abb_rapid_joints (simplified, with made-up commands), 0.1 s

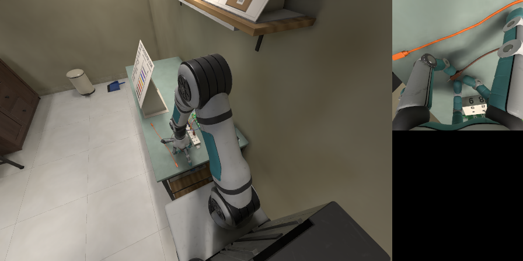R joints -5 28 126 0 26 74, 470 35 3, 0 0 -100, 36 -93 0, 22, tips 0 -19 133, 111 -36 131, 11 15 132, -11 15 133, -111 -36 130. Torso joints 640. Base. Head -25 51. Camera 11 155 780, 57 -27 -78, -42 -91 0
MoveAbsJ [-4.8,27.7,126.3,-0.1,26.1,74.1], v10, fine, tool0;
g_MoveTo 22.1;
Set_thumb [0.0,-19.2,132.8];
Set_index [110.6,-36.0,131.1];
Set_middle [11.1,15.4,132.5];
Set_ring [-11.1,15.5,132.7];
Set_little [-111.2,-36.2,130.0];
Set_torso [639.7];
Set_base [0.0,0.0,0.0];
Set_head [-25.1,51.2];

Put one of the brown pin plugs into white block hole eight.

MoveAbsJ [-4.9,26.8,126.3,-0.3,27.0,74.2], v40, fine, tool0;
g_MoveTo 26.0;
Set_thumb [0.0,-21.2,132.8];
Set_index [113.7,-37.1,128.0];
Set_middle [12.1,17.4,132.5];
Set_ring [-11.7,16.6,132.6];
Set_little [-112.9,-36.6,129.1];
